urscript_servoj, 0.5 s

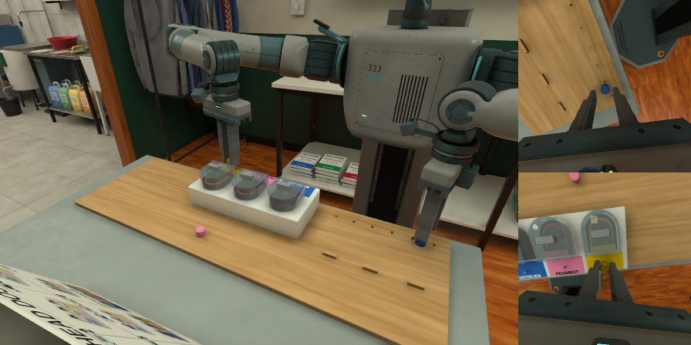R joints 107 63 -99 132 -81 89 76, 441 -307 950, 0 0 -100, -14 -99 0, 21. L joints 93 43 -90 142 -88 89 1, 388 171 905, 0 -1 -100, -99 14 0, 36. Torso joints 635. Camera 971 187 1327, -69 -52 -50, -59 81 -3
servoj([1.8676, 1.1055, -1.7348, 2.3111, -1.4082, 1.5553, 1.3337]) # right
rq_move(214) # right
servoj([1.6161, 0.7588, -1.5676, 2.4815, -1.5274, 1.5600, 0.0128]) # left
rq_move(184) # left
set_torso([0.635])

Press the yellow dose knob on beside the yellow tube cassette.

rq_move(231) # right
servoj([1.6115, 0.7539, -1.5729, 2.4841, -1.5388, 1.5628, 0.0152]) # left
